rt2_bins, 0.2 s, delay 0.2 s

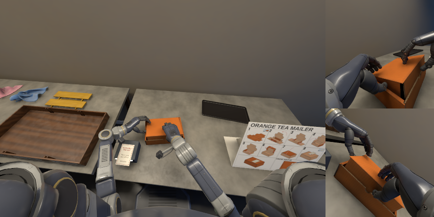R 396 -22 908, 31 11 -94, 89 31 33, 46, tips 16 20 124, 21 80 126, 4 81 126, -13 79 122, -28 80 109. L 451 102 904, 13 -71 -69, -79 35 -51, 45, tips 15 -17 124, 21 -78 125, 4 -77 125, -13 -78 122, -27 -80 109. Base. Head 0 52. Camera 106 0 1525, 62 0 -78, 0 -100 0

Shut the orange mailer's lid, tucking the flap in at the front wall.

0 122 128 123 120 150 127 137 128 128 128 128 127 127 128 127 128 128 128 128 128 128 128 127 128 128 128 128 128 90 128 128 128 128 128 128 128 128 128 128 128 128 128 128 128 128 128 128 128 128
